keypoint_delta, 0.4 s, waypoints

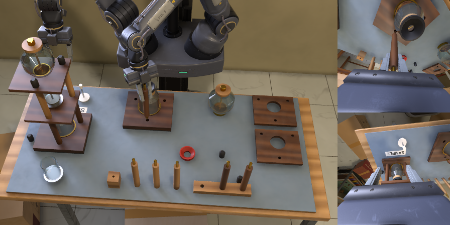R -410 1042 1035, -2 96 -26, 100 0 -7, 72. L -86 1089 891, 14 94 -31, 90 1 43, 21. Base. Camera 1280, 0 80 60, 100 0 0

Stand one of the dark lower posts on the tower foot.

R500500500 L499508502482501492520501510 B500501500
